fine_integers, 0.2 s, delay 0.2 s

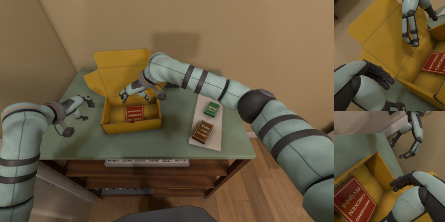R 551 57 122, 27 1 -96, 4 100 3, 81, tips 13 -10 103, 18 90 104, 4 89 105. L 508 232 123, 32 -13 -94, -88 33 -34, 36, tips 12 -15 104, 18 -64 105, 3 -63 105. Base. Camera 122 -8 542, 65 -9 -76, -12 -99 1
55079,5680,12189,686,28713,291,8060,1264,-1039,10325,1751,9001,10387,352,8852,10524,50814,23184,12344,-16638,23943,-4296,3626,1214,-1477,10423,1801,-6393,10507,309,-6333,10524,0,0,0

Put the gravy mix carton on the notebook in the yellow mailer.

50623,-4555,12088,4092,28463,-158,7855,1282,-960,10386,1745,8555,10500,353,8679,10524,50782,23042,12442,-16631,23934,-4265,3639,1155,-1524,10415,1798,-6399,10504,312,-6352,10529,7,10,5
